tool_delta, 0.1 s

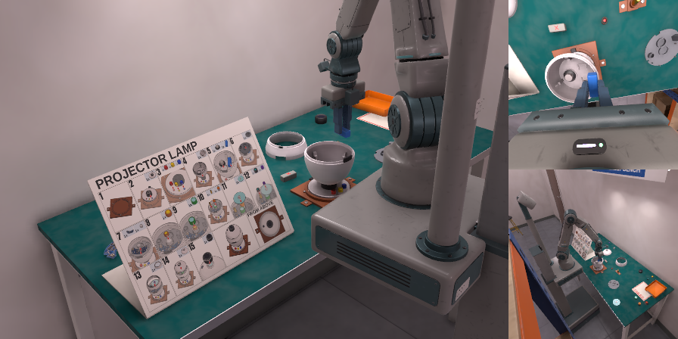R 200 615 1331, 0 100 -1, 83 0 55, 17. Base. Camera 790, -2 48 88, 100 5 0

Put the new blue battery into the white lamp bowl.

R494475516500500487484 B500500500
